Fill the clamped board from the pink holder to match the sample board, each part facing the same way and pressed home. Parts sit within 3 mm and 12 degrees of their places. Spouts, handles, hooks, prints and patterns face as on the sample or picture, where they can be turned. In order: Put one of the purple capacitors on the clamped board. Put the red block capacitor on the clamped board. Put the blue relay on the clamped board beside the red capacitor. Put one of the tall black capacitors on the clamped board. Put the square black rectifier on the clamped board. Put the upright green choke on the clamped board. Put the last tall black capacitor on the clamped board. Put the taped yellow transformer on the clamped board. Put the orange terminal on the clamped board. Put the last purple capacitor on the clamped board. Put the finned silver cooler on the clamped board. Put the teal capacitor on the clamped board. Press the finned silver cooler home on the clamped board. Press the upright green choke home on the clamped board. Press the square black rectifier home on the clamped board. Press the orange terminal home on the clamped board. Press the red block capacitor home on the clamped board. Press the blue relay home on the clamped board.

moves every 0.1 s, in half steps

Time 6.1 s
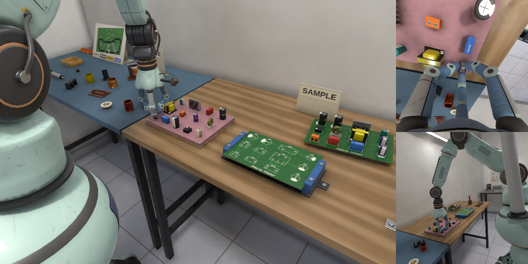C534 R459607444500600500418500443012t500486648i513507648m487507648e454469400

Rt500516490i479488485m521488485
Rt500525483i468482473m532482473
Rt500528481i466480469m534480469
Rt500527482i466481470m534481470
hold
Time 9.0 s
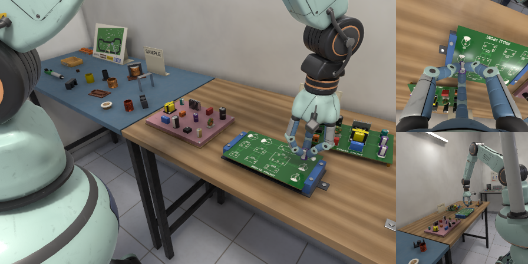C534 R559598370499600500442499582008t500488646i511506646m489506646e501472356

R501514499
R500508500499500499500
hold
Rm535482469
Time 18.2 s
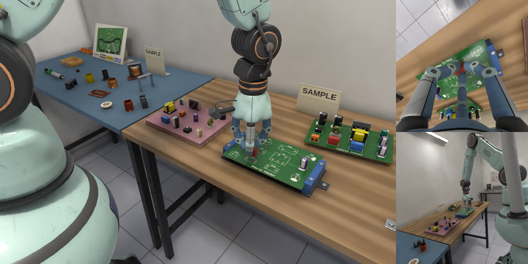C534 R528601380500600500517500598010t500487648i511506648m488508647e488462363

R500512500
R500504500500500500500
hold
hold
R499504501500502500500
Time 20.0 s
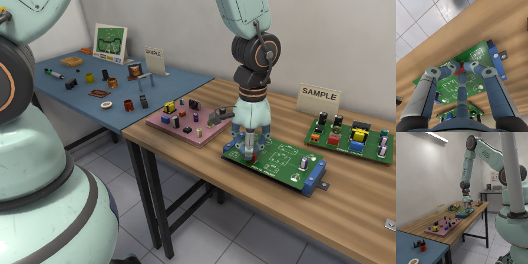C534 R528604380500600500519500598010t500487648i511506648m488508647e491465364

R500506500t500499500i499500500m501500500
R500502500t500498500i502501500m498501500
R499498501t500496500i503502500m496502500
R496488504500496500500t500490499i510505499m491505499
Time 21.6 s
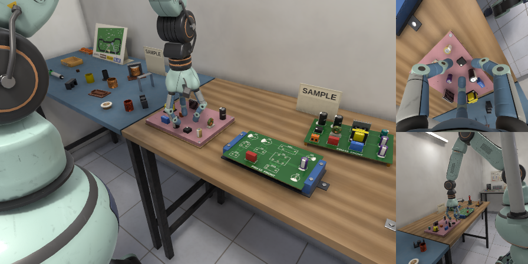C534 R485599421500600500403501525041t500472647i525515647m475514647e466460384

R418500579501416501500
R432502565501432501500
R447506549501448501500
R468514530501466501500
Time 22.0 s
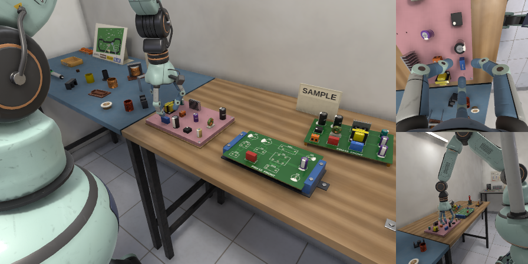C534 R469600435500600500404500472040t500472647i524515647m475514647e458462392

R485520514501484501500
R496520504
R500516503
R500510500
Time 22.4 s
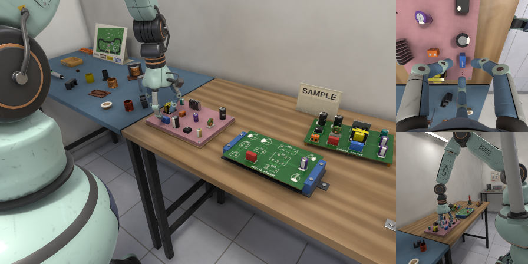C534 R467603437500600501406500465040t500472647i524515647m475514647e458465395

R500504500500500500500
hold
hold
R501502499t500506500i495497500m506497500
R501506499t500511500m509495500
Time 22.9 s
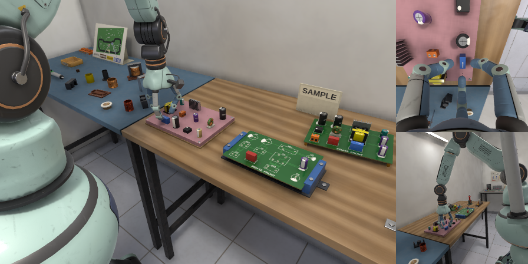C534 R467604437500600501406500465038t500473647i523514647m476514647e458466395

R500512497t500505500i495496500m505497500
R500516497t500505500i495496500m505497500
R500516500t500503499i496497498m504498498
R500514500t500509496i489494494m511493494
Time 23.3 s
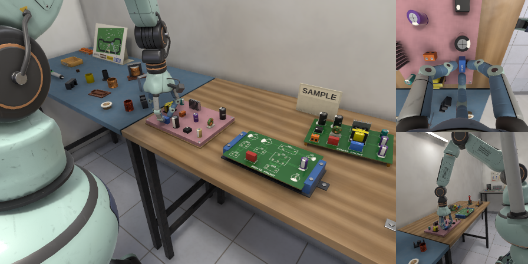C534 R467607437500600501406500465022t500481647i517510647m484509647e459468397

R500510500t500503499i494497498m505497498
Rt500506497i491495496m508495496
Rt500510496i487493494m512493494
Rt500509496i489493494m511494494
Rt500507501i495497500m502500502
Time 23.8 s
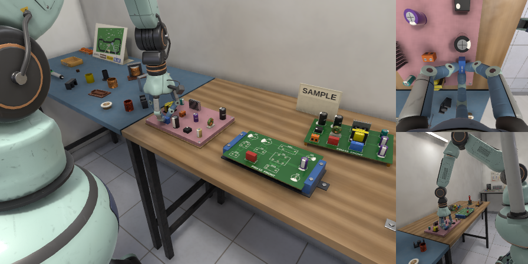C534 R467608437500600501406500465011t500486645i512507644m489506644e459468398

Rt500508500i495496500m504498501
Rt500509499m506498500
Rt500509499m505497500
Rt500510498i494496498
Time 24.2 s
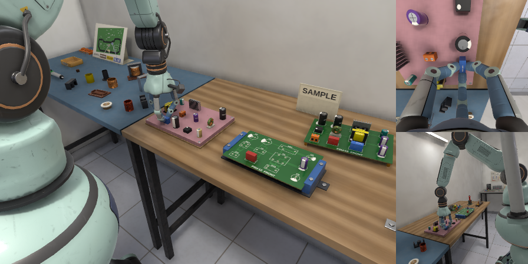C534 R467608437500600501406500465011t500488648i513508647m489508647e459468397

Rm504496499
Ri494495498
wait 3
R499494499
R500478497
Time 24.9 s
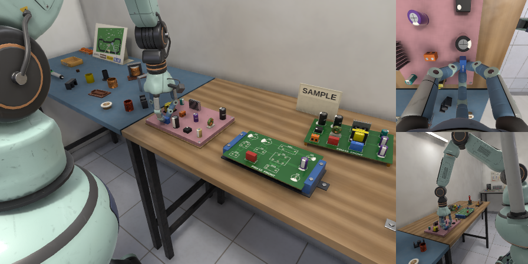C534 R467607437500600501406500465011t500489649i513510648m488508648e459468397

R505452493500506500500
R513436488500518500500
R534448469500542500500
R556474448500568500500
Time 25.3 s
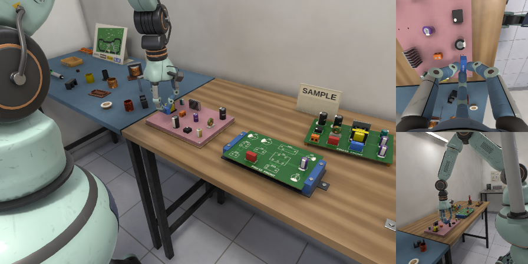C534 R471596434500600501402500480011t500489649i513510648m488508648e458460389

R573490432500590500500
R582498424500602500500
R586500420500608500500
R586500420497606500500
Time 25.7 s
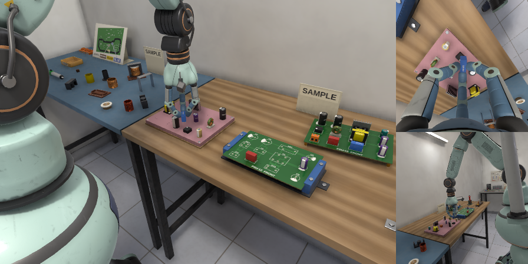C534 R488595418500600502414499551011t500489649i513510648m488508648e467457380

R586500420497606500500
R586500420499608499500
R587500417499608499500
R588500418499608499500
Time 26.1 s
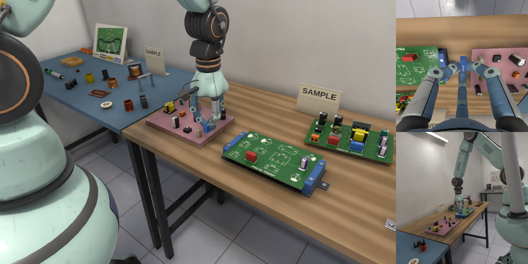C534 R507595400500600501478499598011t500489649i513510648m488508648e476456371

R585500421500606500500
R586500420500608500500
R586500420499608499500
R585502421499606499500
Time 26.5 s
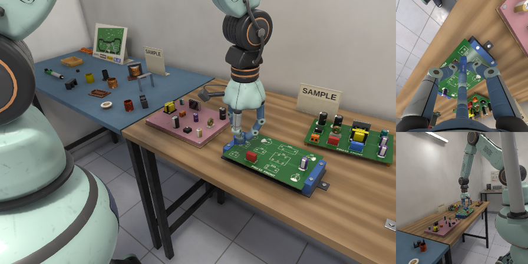C534 R526595383500600501555499583011t500489649i513510648m488508648e485458362

R576504429499596499500
R566508439500580500500
R541518459500552500500
R521526481499526499500
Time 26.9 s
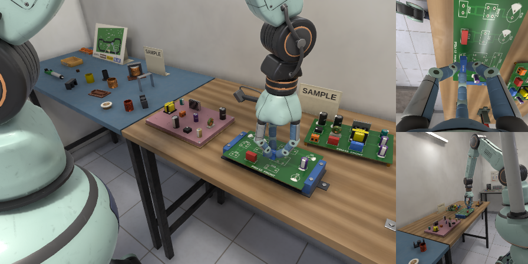C534 R540597370500600502592499539011t500489649i513510648m488508648e492463356

R509526495499512499500
R501522499
hold
R499504501
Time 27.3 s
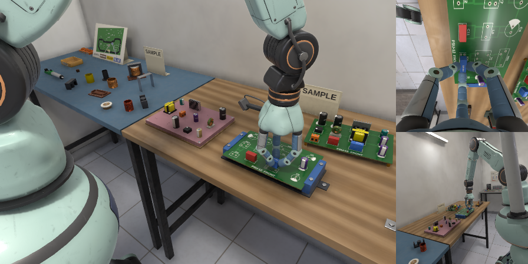C534 R541601369501600501594499534011t500489649i513510648m488508648e495466356

hold
hold
R497504500501496499500
R496508501502492496500
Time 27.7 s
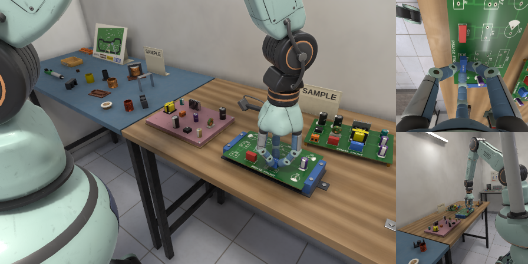C534 R541602369501600501594498535011t500489649i513510648m488508648e495466356

R497510500
R499508499
R503504497
R504502499
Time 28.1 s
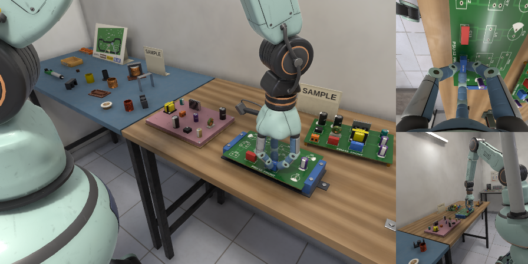C534 R541604369503600502593497537011t500489649i513510648m488508648e496466357

R501500501
R497500506
R497502503
R501504499
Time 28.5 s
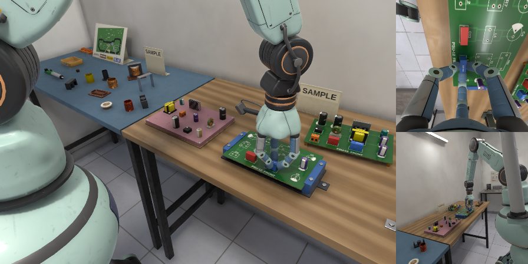C534 R541604369503600502593497537011t500489649i512510648m488508648e496466357

R501504499
hold
hold
R500506500t500504498i497497498m500499499
R500508500t500499500i499500500m501500500
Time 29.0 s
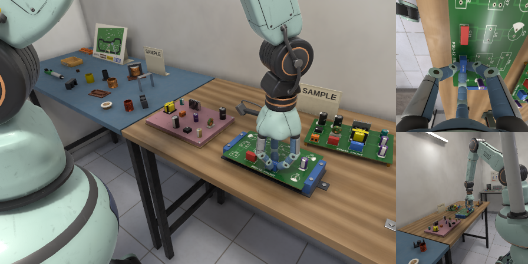C534 R541604369503600502593497537011t500489649i512510648m488508648e496467357

R500504500t500498500i502501500m498501500
R501500501t500496500i504502500m497502500
R498488507t500489499i509503499m492504499
R492476518t500480497i515506498m487507498
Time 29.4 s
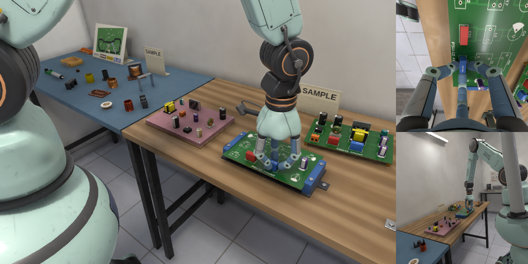C534 R541604369503600502593497537021t500483649i516512648m485510648e496466357

R483468543t500486498i509503499m490505499
R473466568t500494499
R467478591500500503500t500501500i500499500m498500500
R462492603500502503500
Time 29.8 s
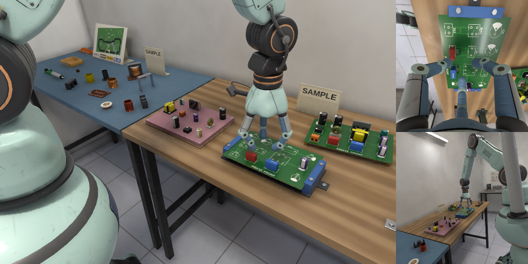C534 R535597383502600502593497537042t500470647i525515647m475515647e489463363

R461500607
R458502610500502500500
R459502609
R459500609500502503500
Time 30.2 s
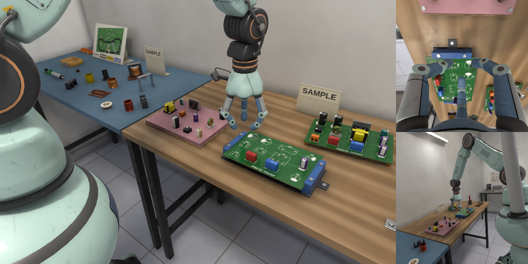C534 R527597404502600501593498536041t500471647i525515647m475514647e484465374

R460500610
R461500607
R462502595
R469502581500502500500
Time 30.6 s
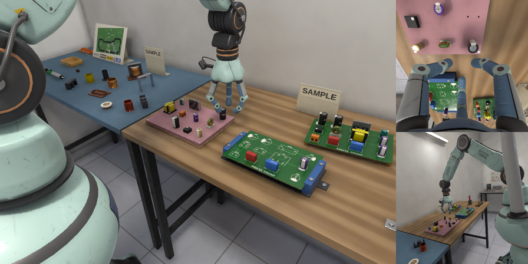C534 R517597429501600500594499535041t500471647i525515647m475514647e480470385

R481508553
R490512528501500501500
R498512510
R499512501
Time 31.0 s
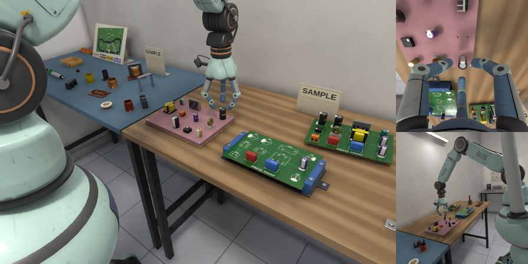C534 R515599437500600500594500535041t500471647i525515647m475514647e479473390

hold
hold
hold
R503506500t500506500i495497500m505497500
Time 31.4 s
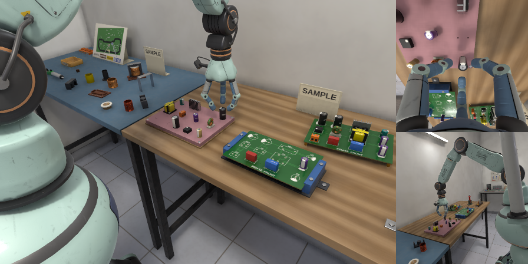C534 R515600437500600501594500535041t500472647i525514647m475514647e479474390

R503512500
R503520500t500506500i495497500m505497500
R503522500t500506500i495497500m505497500
R501514499t500505500i495497500m505497500
